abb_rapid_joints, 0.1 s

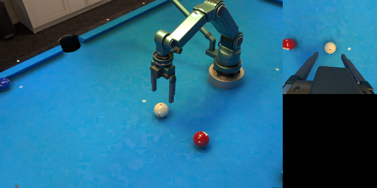R joints 0 32 78 0 67 0, 341 -40 111, 5 0 -100, 0 -100 0, 80. Camera 850 514 815, -44 -59 -68, -75 65 -8
MoveAbsJ [-0.1,31.8,77.9,-0.1,67.3,0.0], vmax, fine, tool0;
g_MoveTo 79.5;

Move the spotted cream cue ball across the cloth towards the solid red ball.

MoveAbsJ [-0.4,26.7,76.6,-0.1,73.9,0.3], vmax, fine, tool0;
